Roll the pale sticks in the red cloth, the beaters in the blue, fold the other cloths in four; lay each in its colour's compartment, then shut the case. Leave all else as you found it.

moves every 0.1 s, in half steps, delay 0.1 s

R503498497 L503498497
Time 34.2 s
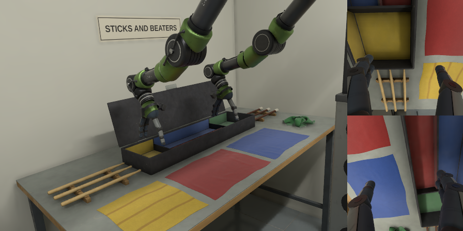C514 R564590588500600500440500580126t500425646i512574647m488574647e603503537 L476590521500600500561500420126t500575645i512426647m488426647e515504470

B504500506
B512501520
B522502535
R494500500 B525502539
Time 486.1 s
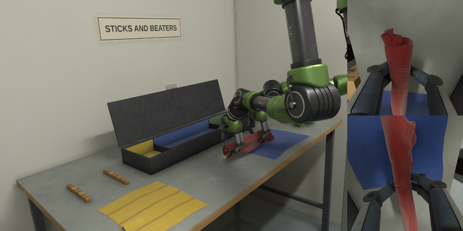C514 R594609554500600500568500427010t500486645i512513646m488514647e689543519 L557609520500600500432500573000t500505643i512493645m488492645e591543423

R468456533 L468456533
R465458536499500499500 L465458536
R461462543 L462462542499498499500
R456468547497500497500 L458468546497498497500
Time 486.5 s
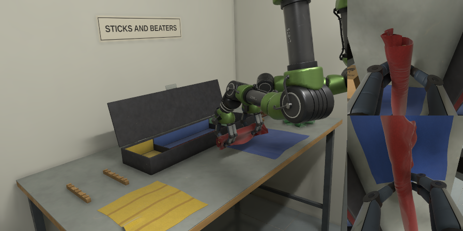C514 R588602560500600500568499427010t500486645i512513646m488514647e683545519 L551602526500600500432500573000t500505643i512493645m488492645e590545430

R452474551497500497500 L453474550495500497500
R449476554497500497500 L449478554495500497500
R450480555497500497500 L448478556
R450480555497500497500 L448480556497500497500
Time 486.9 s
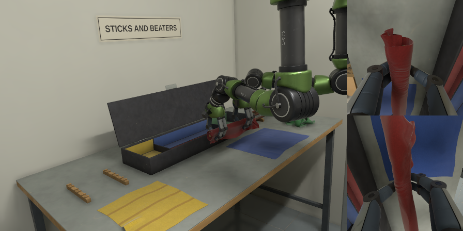C514 R579597570502600498568497427010t500486645i512513646m488514647e668547523 L542598536502600497432504573000t500505643i512493645m488492645e586547445

R451482554496500496500 L451482554497500497500
R451484554 L450484552497500497500
R452488551497500497500 L453488550497500497500
R453494550497500497500 L453492550497500497500
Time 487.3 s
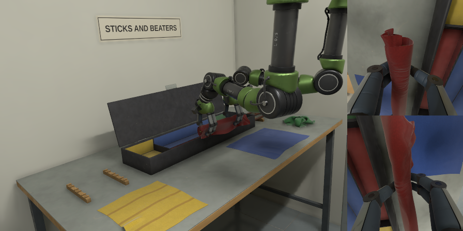C514 R571595578505600496568494427010t500486645i512513646m488514647e659547528 L534595544504600496432506573000t500505643i512493645m488492645e582547454

R456498547497500497500 L456498547496500498500
R458502546497500497500 L458502546496500498500
R460502546497500497500 L459504544497500497500
R459504544 L459504544497500497500
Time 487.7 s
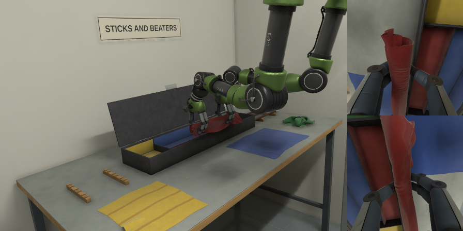C514 R563595586507600494568491428010t500486645i512513646m488514647e648545534 L526595552506600493432509573000t500505643i512493645m488492645e576545466

R459504544497500497500 L459504544497500497500
R459506544 L459504544
R459504544496502498500 L461504543497500497500
R462504542 L462504542
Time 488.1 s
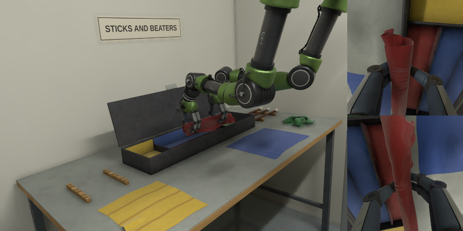C514 R555597595509599491568488428010t500486645i512513646m488514647e636541542 L518597561508599491432512572000t500505643i512493645m488492645e568541478

R468502536499500499500 L467502535
R476502527499500499500 L473502527499500499500
R486500515 L485500516
L494498505
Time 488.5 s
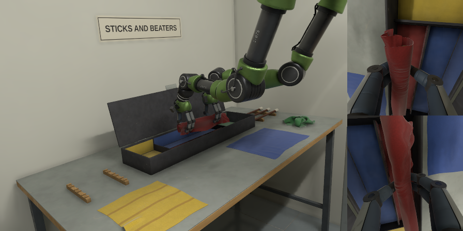C514 R550597601510599490568486428010t500486645i512513646m488514647e630537547 L513598566510599490432514572000t500505643i512493645m488492645e564538485

R500498500
hold
hold
hold
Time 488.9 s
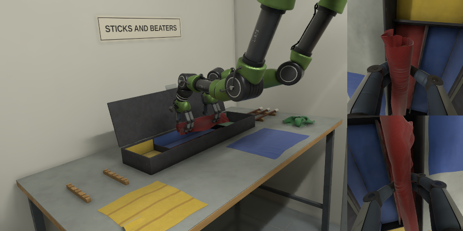C514 R550597601510599490568486428010t500486645i512513646m488514647e630537547 L513597567510599490432514572000t500505643i512493645m488492645e564538485

hold
hold
hold
hold
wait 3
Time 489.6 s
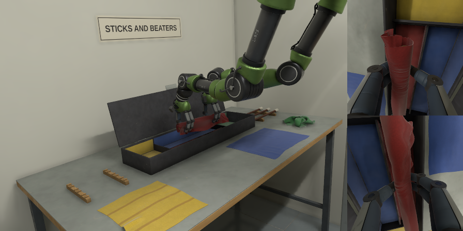C514 R550597601510599490568486428010t500486645i512513646m488514647e630537547 L513597567510599490432514572000t500505643i512493645m488492645e564538485

hold
hold
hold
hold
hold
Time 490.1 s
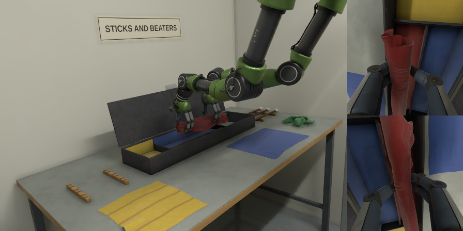C514 R550597601510599490568486428010t500486645i512513646m488514647e630537547 L513597567510599490432514572000t500505643i512493645m488492645e564538485

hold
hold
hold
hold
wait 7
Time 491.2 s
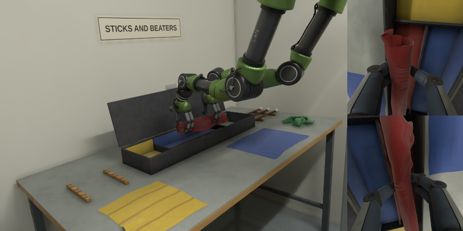C514 R550597601510599490568486428010t500486645i512513646m488514647e630537547 L513597567510599490432514572000t500505643i512493645m488492645e564538485

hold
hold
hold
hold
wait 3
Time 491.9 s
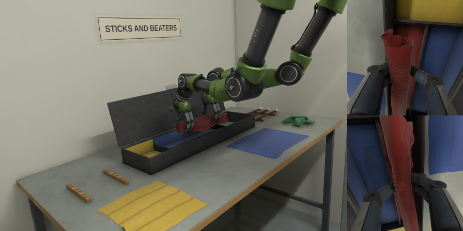C514 R550597601510599490568486428010t500486645i512513646m488514647e630537547 L513597567510599490432514572000t500505643i512493645m488492645e564538485

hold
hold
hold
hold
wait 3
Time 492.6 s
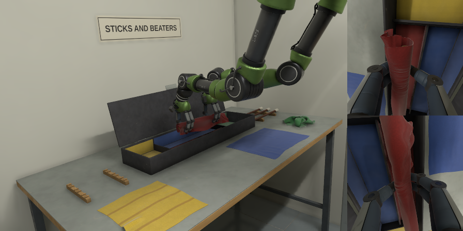C514 R550597601510599490568486428010t500487645i512513646m488514647e630537547 L513597567510599490432514572000t500505643i512493645m488492645e564538485

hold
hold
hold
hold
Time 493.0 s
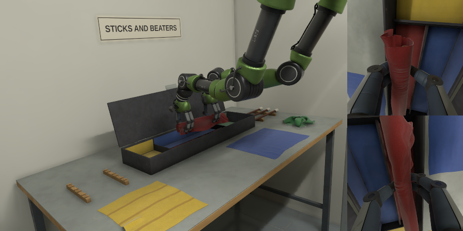C514 R550597601510599490568486428010t500487645i512513646m488514647e630537547 L513597567510599490432514572000t500505643i512493645m488492645e564538485

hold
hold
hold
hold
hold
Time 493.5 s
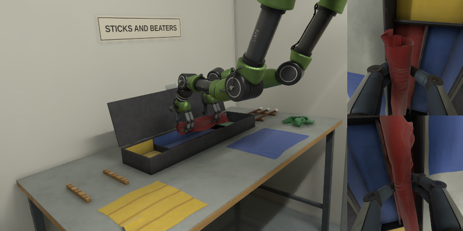C514 R550597601510599490568486428010t500487645i512513646m488514647e630537547 L513597567510599490432514572000t500505643i512493645m488492645e564538485

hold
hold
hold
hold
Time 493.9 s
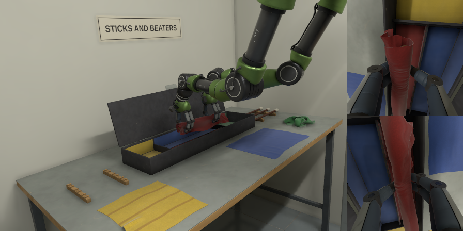C514 R550597601510599490568486428010t500487645i512513646m488514647e630537547 L513597567510599490432514572000t500505643i512493645m488492645e564538485

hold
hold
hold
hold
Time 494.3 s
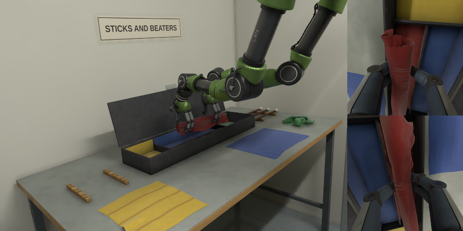C514 R550597601510599490568486428010t500487645i512513646m488514647e630537547 L513597567510599490432514572000t500505643i512493645m488492645e564538485

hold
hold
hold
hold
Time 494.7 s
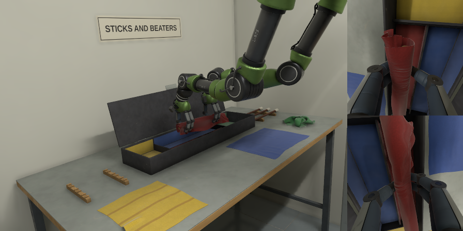C514 R550597601510599490568486428010t500487645i512513646m488514647e630537547 L513597567510599490432514572000t500505643i512493645m488492645e564538485

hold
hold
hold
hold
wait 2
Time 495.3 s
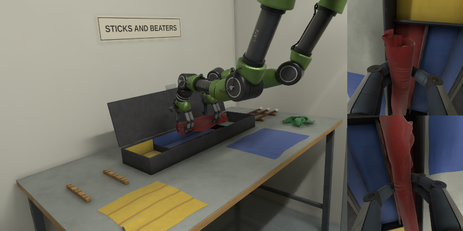C514 R550597601510599490568486428010t500487645i512513646m488514647e630537547 L513597567510599490432514572000t500505643i512493645m488492645e564538485

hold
R501506499 L501506499
R500514500499500499500 L501514499499500499500
R500526500497500497500 L500526500497500497500
R499532501496500496500 L499532501496500496500
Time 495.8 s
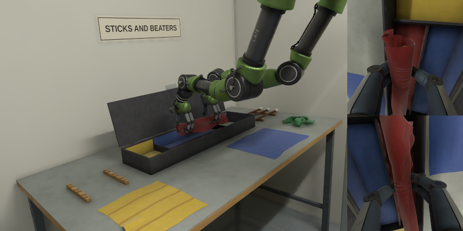C514 R550599601510599489567485428010t500487645i512513646m488514647e629537547 L513599567510599489432515572000t500505643i512493645m488492645e563538485

R499538501496500496500 L499538501496500496500
R500538503 L500538503
R501536501496500498500 L500536500497500497500
R503532497 L503532497
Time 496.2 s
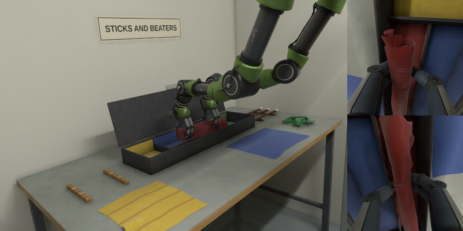C514 R549606601513598487567482428010t500487645i512513646m488514647e626535550 L513607567513598487433518572000t500505643i512493645m488492645e561536488

R503528497 L503526497497500500500
R504524496499500499500 L504524496497500500500
R504520496 L504520496499500499500
R504520496499500499500 L504520496
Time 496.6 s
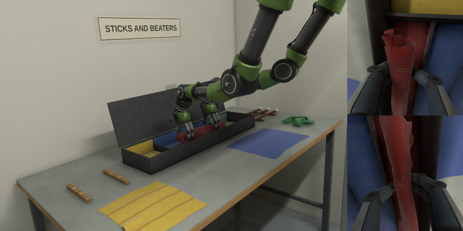C514 R549611601514598485567480428010t500487645i512513646m488514647e625534550 L513611567513598485433520571000t500505643i512493645m488492645e561535489

R503518495 L503518495
R503516495 L503516495
R503514495 L505516493500500500500
R506514495 L506514495
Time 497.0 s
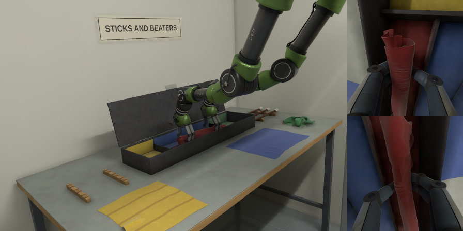C514 R550614600514598485567479429010t500487645i512513646m488514647e625534551 L513614566514598485433520571000t500505643i512493645m488492645e560535490

R506514495 L506514495
R506512495 L504512496
R504510496 L504510496
R504508496 L504508496
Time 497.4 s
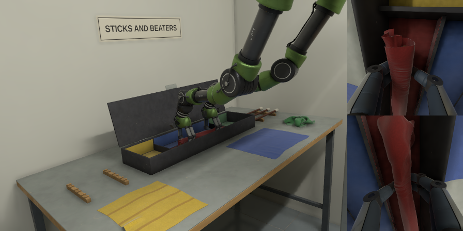C514 R550617600514598485567479429010t500487645i512513646m488514647e625534551 L514617566514598485433521571000t500505643i512493645m488492645e560535490

hold
Rt500505498m500493498 Lt500495498
hold
Rt500507497i500494498m500492498
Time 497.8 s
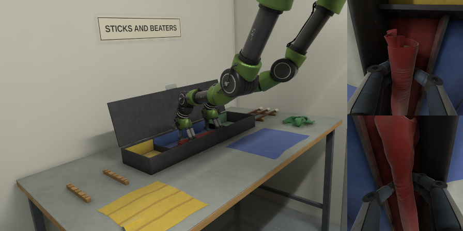C514 R551618600514598485567479429014t500485645i512515647m488516647e625534551 L514618566514598485433521571000t500505643i512493645m488492645e560535490

Rt500508497i500493498m500491497
Rt500509497 Lm500504499
Rt500510496i500493497 Li500504499
Rm500490497
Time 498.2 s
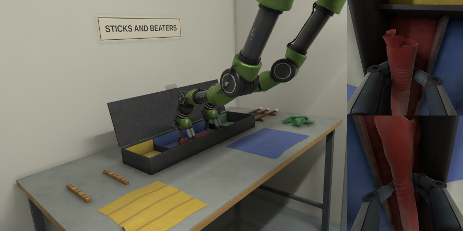C514 R551618600514598485567479429013t500485645i512514647m488515647e625534551 L514618565514598485433521571000t500505643i512493645m488492645e561535490

R503496497 L502498496m500504498
Lt500495498
Ri500493498
Ri500494498m500491497 L503496497
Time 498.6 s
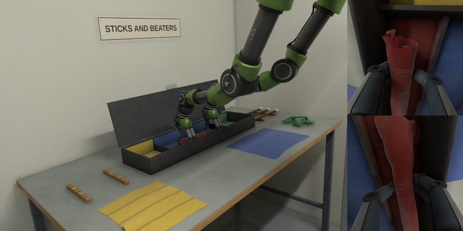C514 R551618599514598485567479429012t500485645i512514646m488515647e625534550 L514618565514598485433521571000t500505643i512493645m488493645e561535489

Ri500493498
Rt500509497i500494498
Rt500505498i500497499m500494498
hold
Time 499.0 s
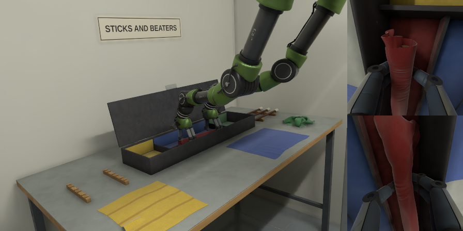C514 R551617599514598485567479429011t500486645i512514646m488515647e625534550 L514618565514598485433521571000t500505643i512493645m488492645e561535489

hold
hold
hold
hold
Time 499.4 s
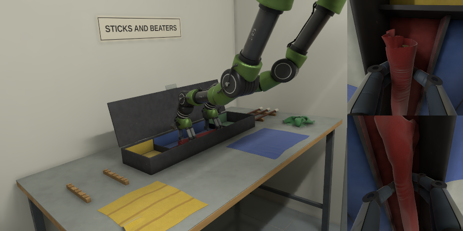C514 R551617600514598485567479429011t500486644i512514646m488515647e625534550 L514618565514598485433521571000t500505643i512493645m488492645e561535489

Rt500505499i500496499
hold
hold
hold
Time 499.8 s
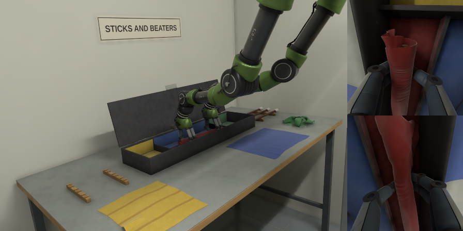C514 R551617600514598485567480429011t500486645i512513646m488515647e625534550 L514618565514598485433521571000t500504643i512493645m488492645e561535489

hold
hold
Li500505498
Rt500504498i500498499m500495498 Lt500497499i500502499m500503499
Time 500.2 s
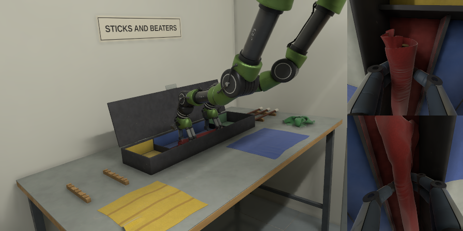C514 R551617600514598485567479429011t500486645i512514646m488515647e625534550 L514618565514598485433521571000t500504643i512493645m488492645e561535489

R501502499t500497500i500504500m500502499 L500498500t500507501i500494500m500494500
Rt500489501i500510501m500509500 Lt500518502i500484501m500485501
Rt500487501i500512500m500511500 Lt500522502i500482501m500483501
Ri500509500 Lt500520501i500486501m500486501
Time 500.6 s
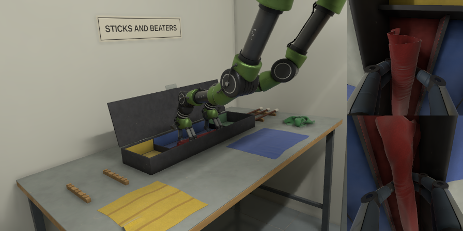C514 R551618600514598485567479429026t500478646i512520647m488520646e625534551 L514618565514598485433521571021t500519645i512481646m488481646e561535489

Ri500507500m500507500 Lt500511500m500493500
Ri500506500 Lt500503500m500497500
Rm500505500 Li500498500
Ri500505501 L503496497
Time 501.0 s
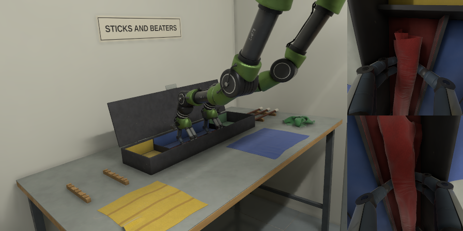C514 R550618600514598485567479429034t500473646i512524646m488524646e625534551 L514618566514598485433521571034t500527645i512476646m488476646e561535489

R504496496i500506501m500505501 Li500497500m500497500
L501494499
R503494497
R503494497i500504500m500504500 L501494499i500498501m500497501
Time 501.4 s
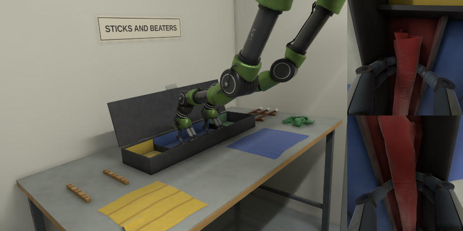C514 R550617600514598485567479429037t500473646i512526647m488527647e624534551 L514617566514598485433521571036t500527645i512474646m488474646e561535489

R503494497m500503500 L501494499
R503494497 Lt500499500
Rm500502500 L500494500
R501496499i500502500 Li500501500
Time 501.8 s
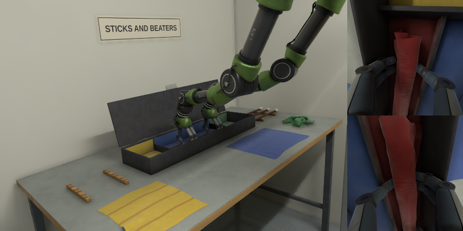C514 R550617600514598485567479429038t500473646i512528647m488528647e624534551 L514617566514598485433521571038t500527646i512472647m488472647e561535489

R501496499m500501500 Lm500501500
L500496500
R501496499i500501500m500499500
R501496499i500500499m500498500 L500496500
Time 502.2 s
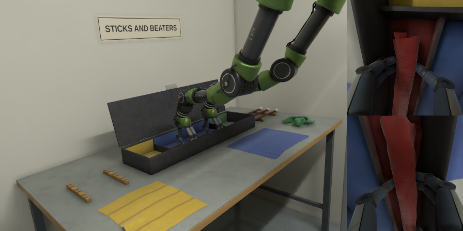C514 R550616600514598485567479429038t500473646i512528647m488528647e624534551 L514616566514598485433521571037t500527646i512473647m488473647e560535490

Ri500499500
hold
Rm500499500
Ri500498500
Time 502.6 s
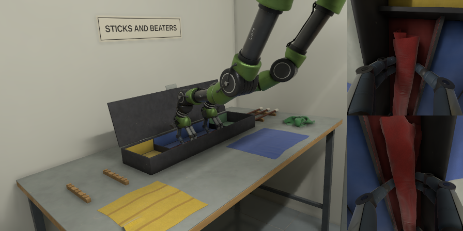C514 R550616600514598485567479429037t500473646i512528647m488527647e624534551 L514616566514598485433521571037t500527646i512473647m488473647e560534490

Lm500501500
Ri500499500
hold
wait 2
Rt500495500i500505500m500505500 Lt500505500i500496500m500496500
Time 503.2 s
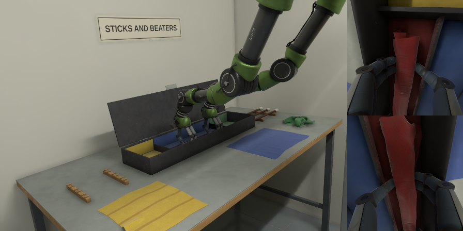C514 R550616600514598485567479429036t500473646i512526647m488526647e624534551 L514616566514598485433521571036t500527646i512473647m488474647e560534490

R501496499 L501496499m500495500
R501496499499500499500
R501494499 L500494500499500499500
R500494500i500502500 L500494500t500502500
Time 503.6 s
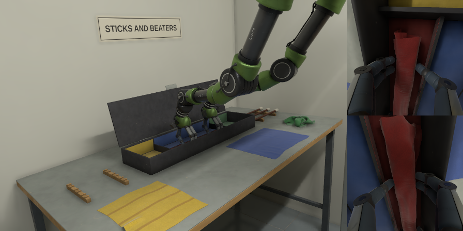C514 R550616600514598485567479429045t500468646i512530647m488530647e624533551 L514616566514598485433521571044t500531645i512470647m488469647e560534490

R500494500 L499492501
R500494500499500499500i500502500
R500494500i500501500 L499492501499500499500t500502500
R500494500i500499500 L500494500
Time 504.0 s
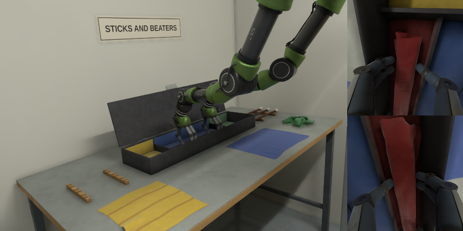C514 R550615600515598484567478429046t500468646i512531647m488531647e624533551 L513615566515598484433522571045t500531645i512469647m488469647e560534490

R500494500i500499500 L500494500
hold
hold
hold
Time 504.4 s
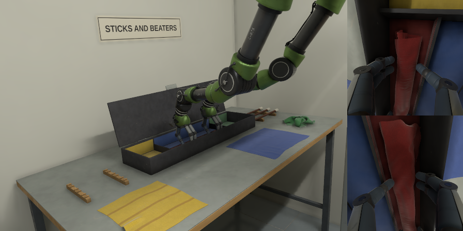C514 R550615601515597484567477429046t500468646i512531647m488531647e623533552 L513615567516597484433523571046t500532645i512469647m488469647e559534491

hold
hold
hold
hold
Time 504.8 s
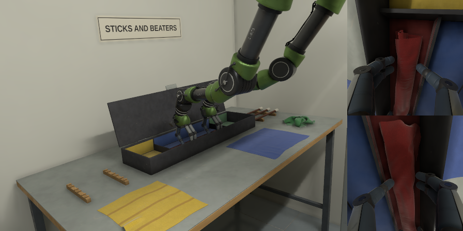C514 R550615601515597484567477429046t500468646i512531647m488531647e623533552 L513615567516597484433523571046t500532645i512469647m488469647e559534491

hold
hold
hold
hold
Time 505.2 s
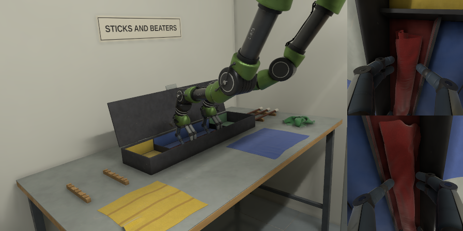C514 R550615601516597484567477429046t500468646i512531647m488531647e623533552 L513615567516597484433523571046t500532645i512469647m488469647e559534491

hold
hold
hold
hold
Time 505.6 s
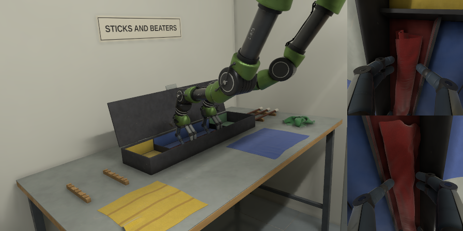C514 R550615601515597484567477429046t500468646i512531647m488531647e623533552 L513615567516597484433523571046t500532645i512469647m488469647e559534491

hold
hold
hold
hold
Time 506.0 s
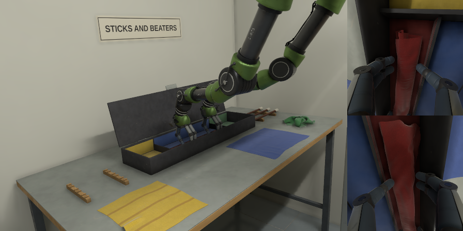C514 R550615601515597484567477429046t500468646i512531647m488531647e623533552 L513615567516597484433523571046t500532645i512469647m488469647e559534491

R501496499 L501496499t500500501
R501492499 L501492499501500501500
R500486500501500501500 L500488500
R500482500503500503500 L500482500503500503500
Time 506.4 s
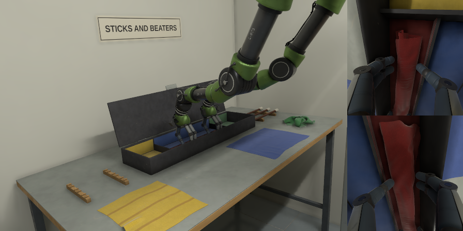C514 R550614601515597484567478429046t500468646i512531647m488531647e623533552 L513614567515598484433522571046t500533646i512469647m488469647e559534491

R500474500504500504500 L500474500504500504500t500500499
R501468499505500503500 L500466500505500506500
R501460499507500505500 L501460499505500506500
R501454499508500506500 L501456499507500507500
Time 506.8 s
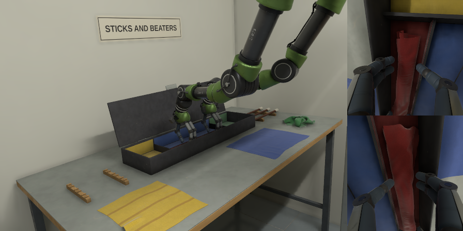C514 R549610601513598486567481428046t500468646i512531647m488531647e625534550 L513610567513598486433519571046t500532645i512469647m488469647e561535489

R501452499508500509500 L501452499508500506500
R501454499507500507500 L501454499508500506500
R501460499505500506500 L501460499505500506500
R501470499504500504500 L501470499504500504500
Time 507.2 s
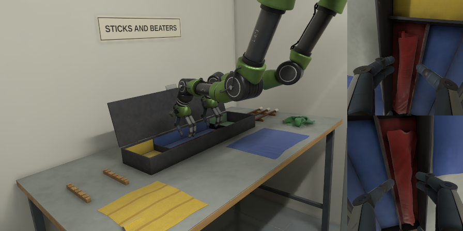C514 R549602601509599491568487428046t500468646i512531647m488531647e629537548 L513602567509599491432513572046t500532645i512469647m488469647e563537485

R501482499 L500482497503500503500
R501492499501500501500
hold
L501498499
